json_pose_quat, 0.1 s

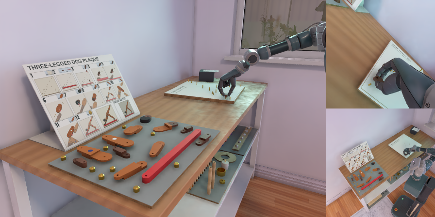R 399 -523 45, 1 0 -100, 100 -7 1, 10, tips 15 34 124, 23 59 125, 7 60 125, -10 42 56, -22 42 51. Base. Camera 398 788 368, 25 -92 -31, -97 -26 0
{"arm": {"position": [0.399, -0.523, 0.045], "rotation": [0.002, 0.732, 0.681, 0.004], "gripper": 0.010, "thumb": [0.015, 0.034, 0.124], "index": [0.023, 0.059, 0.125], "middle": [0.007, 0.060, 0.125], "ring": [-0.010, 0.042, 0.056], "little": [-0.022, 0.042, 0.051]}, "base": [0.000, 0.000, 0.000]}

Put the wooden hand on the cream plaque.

{"arm": {"position": [0.399, -0.523, 0.036], "rotation": [0.003, 0.732, 0.681, 0.003], "gripper": 0.000, "thumb": [0.017, 0.055, 0.116], "index": [0.021, 0.048, 0.121], "middle": [0.006, 0.049, 0.120], "ring": [-0.010, 0.042, 0.057], "little": [-0.021, 0.041, 0.052]}}
